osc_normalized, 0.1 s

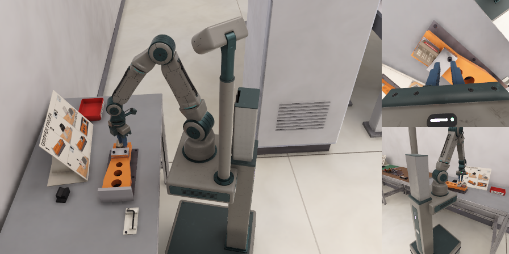R 428 34 141, 0 -1 -100, -85 53 -1, 22. Base. Camera -200 1219 1356, 18 -73 -66, -98 -21 -4

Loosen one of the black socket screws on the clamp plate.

[0.000, 0.000, 0.000, 0.004, 0.001, -0.001, 0.60, 0.000, 0.000, 0.000]
